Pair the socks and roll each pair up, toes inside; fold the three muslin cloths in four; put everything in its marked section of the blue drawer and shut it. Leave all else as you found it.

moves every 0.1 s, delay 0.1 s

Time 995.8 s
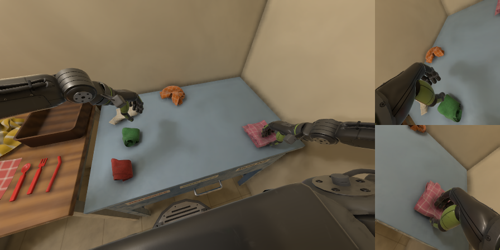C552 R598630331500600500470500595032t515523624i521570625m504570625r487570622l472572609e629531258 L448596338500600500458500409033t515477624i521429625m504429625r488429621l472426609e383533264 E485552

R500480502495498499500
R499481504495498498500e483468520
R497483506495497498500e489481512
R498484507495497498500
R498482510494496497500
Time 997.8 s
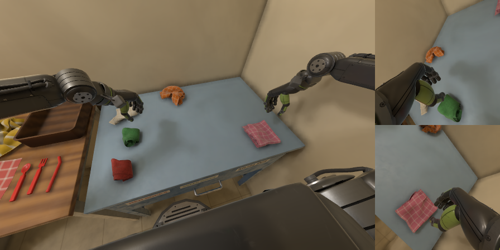C552 R597603350517594471453534581032t515523624i521570626m504570625r487571622l472573609e625532276 L448596337500600500458500409033t515477624i521429625m504429625r488429621l472426609e383533264 E485552

R489498504500504500500
R484498506500505501500
R479498509500507501500
R474498512500509502500
R469497515500510502500
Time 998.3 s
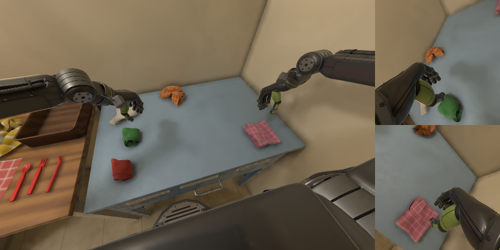C552 R589603354513594469460534585036t515521624i521572626m504572625r487572622l472574609e622529281 L448596337500600500458500409033t515477624i521429625m504429625r488429621l472426609e383533264 E485552

R465497516501511502500
R461498518501513502500
R460498518501513503500
R460498518501513503500
R461497519501513503500
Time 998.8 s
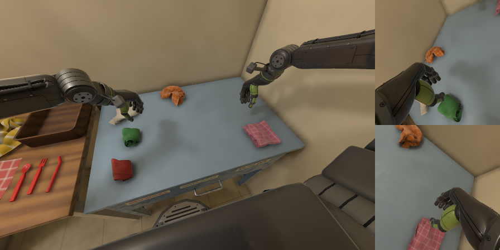C552 R566602365501595468480531593036t515521624i521572626m504572625r487572622l472574609e605517298 L448596337500600500458500409033t515477624i521429625m504429625r488429621l472426609e383533263 E485552

R461498519500514502500
R460499518500514503500
R460500517501514503500e470500522
R460501516501515502500e476509520
R461502516501516502500e477514521
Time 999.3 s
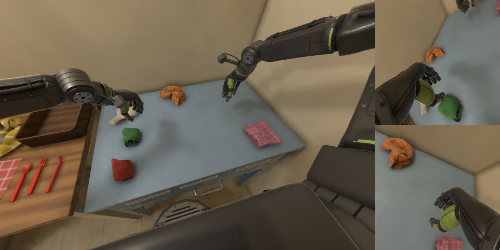C552 R546603375489595469501531595036t515521624i521572626m504572625r487572622l472574609e591514308 L449596337500600500458500409033t515477624i521429625m504429625r488429621l472426609e384533263 E485552

R461503515501516503500e475513520
R460504515501517503500e471512519
R459505515500517503500e473520520
R463504512500516503500e483528518
R478502507501510502500e493521510
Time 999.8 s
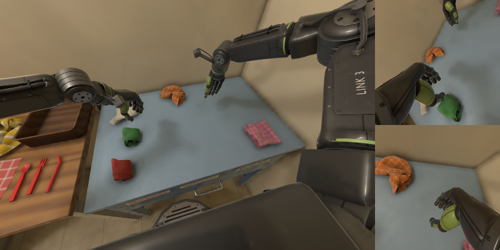C552 R521606384474594476531532590036t515521624i521572626m504572625r487572622l472574609e576525320 L449596337500600500458500409033t515477624i521429625m504429625r488429621l472426609e384533263 E485552

hold
hold
hold
hold
hold
